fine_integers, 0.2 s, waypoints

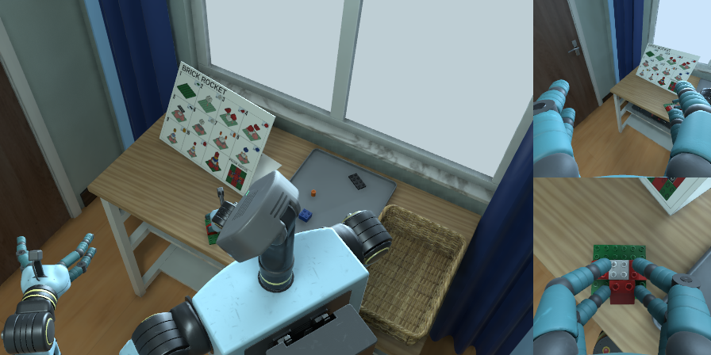R 524 -104 75, 53 -16 -83, -29 -96 0, 22, tips 19 -19 131, 19 19 131, -19 21 131, -19 -21 132. L 347 342 511, 87 -40 -27, -43 -90 -6, 112, tips 19 66 131, 19 -66 131, -19 -66 131, -19 66 131. Base. Camera -403 297 1467, 55 -33 -76, -51 -86 0
52401,-10449,7519,28909,-4247,8829,2170,1858,-1907,13065,1857,1883,13078,-1857,2118,13148,-1857,-2136,13151,34670,34217,51148,22717,-5671,17415,11170,1855,6610,13104,1857,-6615,13101,-1857,-6615,13100,-1857,6614,13101,0,0,0

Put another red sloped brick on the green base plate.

52529,-9601,7057,28805,-4517,8851,2145,1858,-1913,13069,1857,1903,13084,-1857,418,12548,-1857,-435,12550,34632,34125,51182,22697,-5692,17435,11170,1855,6612,13103,1857,-6616,13100,-1857,-6616,13100,-1857,6616,13100,17,10,0
